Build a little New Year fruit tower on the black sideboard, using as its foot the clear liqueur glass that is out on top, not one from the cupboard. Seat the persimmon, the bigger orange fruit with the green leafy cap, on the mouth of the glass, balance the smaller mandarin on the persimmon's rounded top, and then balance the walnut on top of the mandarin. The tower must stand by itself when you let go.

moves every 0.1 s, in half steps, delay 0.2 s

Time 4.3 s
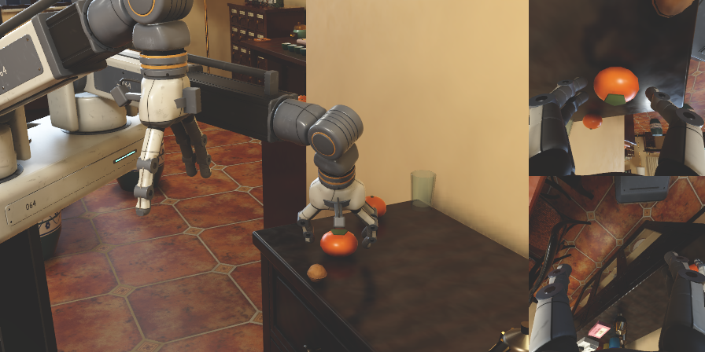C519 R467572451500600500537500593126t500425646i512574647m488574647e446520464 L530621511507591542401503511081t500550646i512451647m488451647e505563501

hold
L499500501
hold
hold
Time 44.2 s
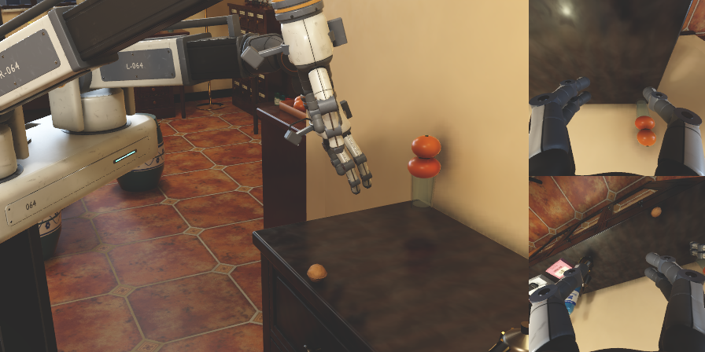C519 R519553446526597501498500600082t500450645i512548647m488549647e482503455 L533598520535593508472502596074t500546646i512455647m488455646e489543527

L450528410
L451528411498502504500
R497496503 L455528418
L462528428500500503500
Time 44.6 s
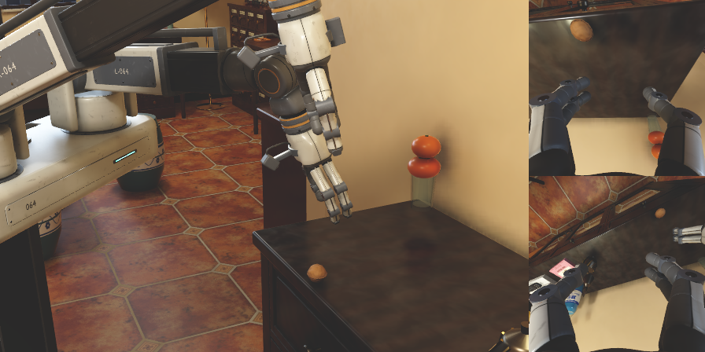C519 R519553444526597501498500600082t500450645i512548647m488549647e481503455 L522604501532594508472501596074t500546646i512455647m488455646e483547511

L473522449500500503500
L484514469
L490508484
L493502493
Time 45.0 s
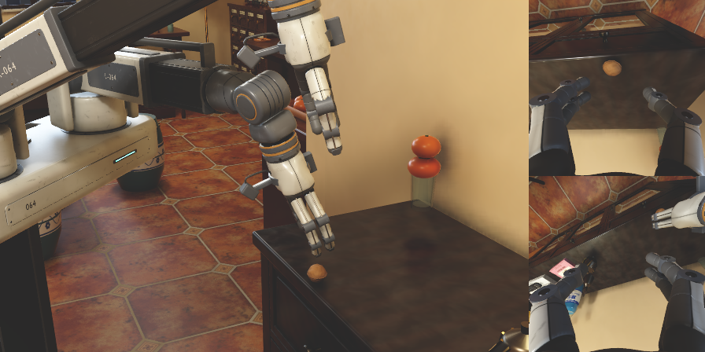C519 R518553444526597500498500600082t500450645i512548647m488549647e481503455 L515610487530595509473500596074t500546646i512455647m488455646e479551500

L497500497
hold
hold
L499498501
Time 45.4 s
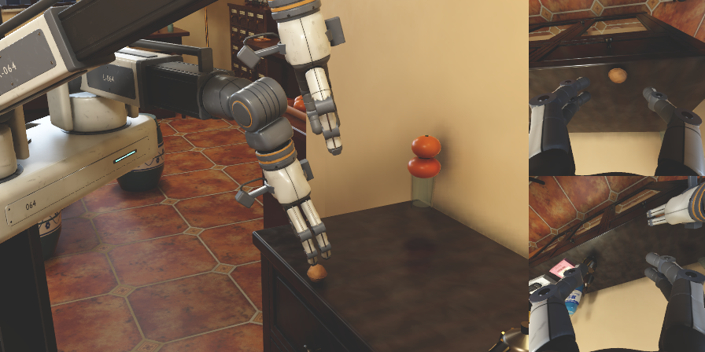C519 R518553444526597500498500600082t500450645i512548647m488549647e481503455 L515611485530595508473500596074t500546646i512455647m488455646e479552499

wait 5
R500496503 L498498504
hold
hold
hold
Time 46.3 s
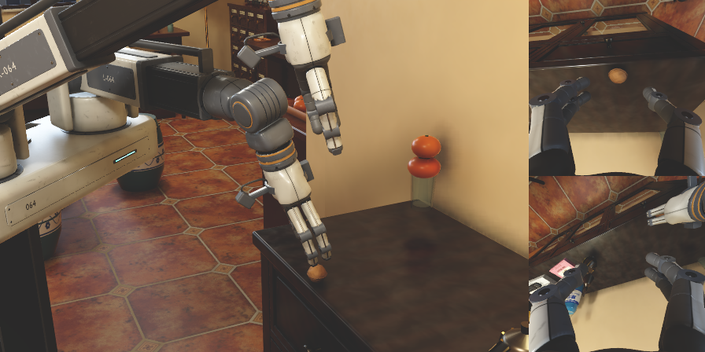C519 R519553444526597500498500600082t500450645i512548647m488549647e481503455 L515611485530595508473500596074t500546646i512455647m488455646e479552500

L504516504t500492500i500508500m500509500
L510538507t500488500i500512500m500512500
L513550510t500499500i500501500m500501500
L510548510t500495499i500504500m500504500
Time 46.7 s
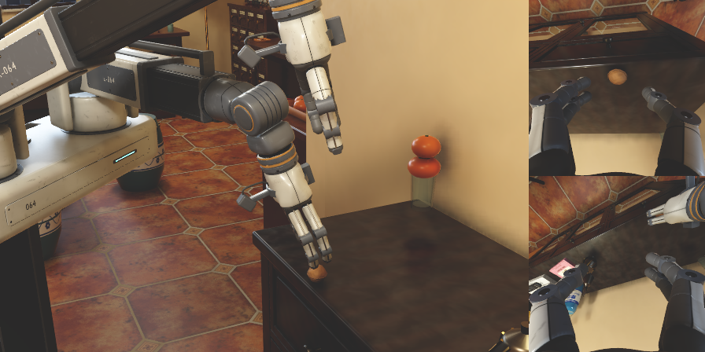C519 R519552444526597500498500600082t500450645i512548647m488549647e481503455 L516615486530595508473500596062t500540646i512461647m488461647e480556500

L507536507t500499500i500501500m500501500
L504522504500500500500t500494500i500505500m500505500
L503512503t500497500i500503500m500503500
L501506501t500497500
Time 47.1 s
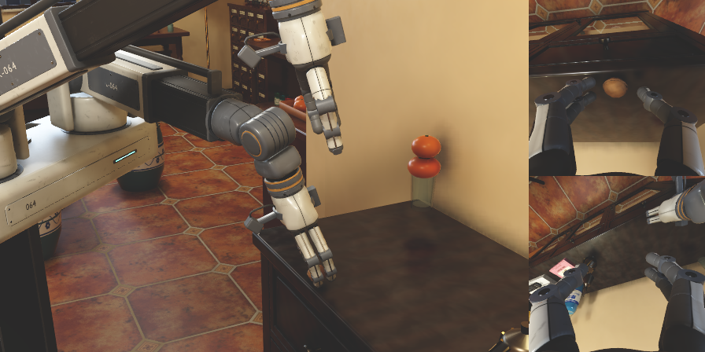C519 R519553444526597500498500600082t500450645i512548647m488549647e481503455 L518624487530595508473500596056t500537646i512464647m488463647e482563501

Lt500495499i500504499m500504499
Lt500499500i500501500m500501500
Lt500501500i500501500m500501500
L499498501
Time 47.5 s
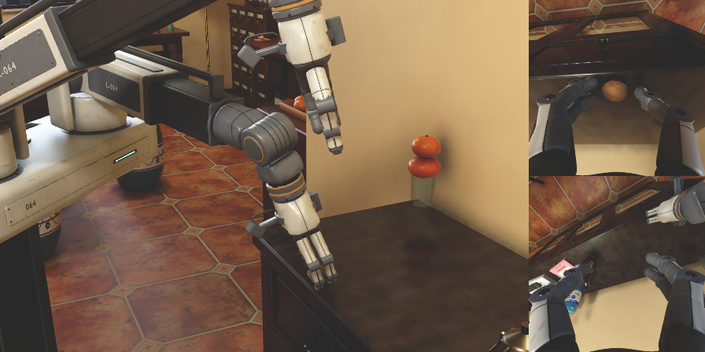C519 R519553444526597500498500600082t500450645i512548647m488549647e481503455 L518625487530595508473500596050t500534645i512467646m488467646e482564501

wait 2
Lt500495500i500505500m500505500
hold
Lt500495500m500505500
Lt500495500i500505500m500505500
Lt500495500i500505500m500505500
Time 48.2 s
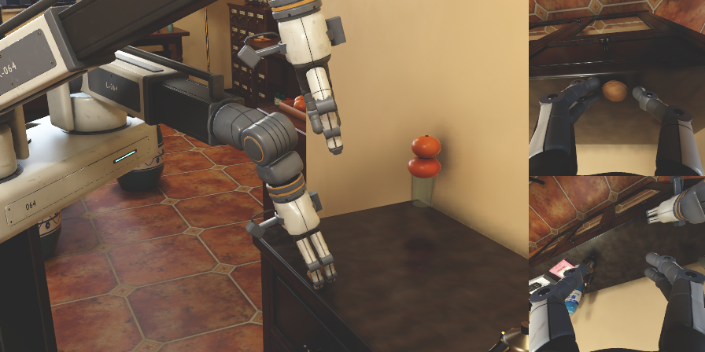C519 R519553444526597500498500600082t500450645i512548647m488549647e481503455 L518625487530595508473500596043t500530645i512469646m488470646e482564501

Lt500495500m500505500
Lt500495500i500505500m500505500
Lt500495500m500504500
Lt500495500i500504500m500504500
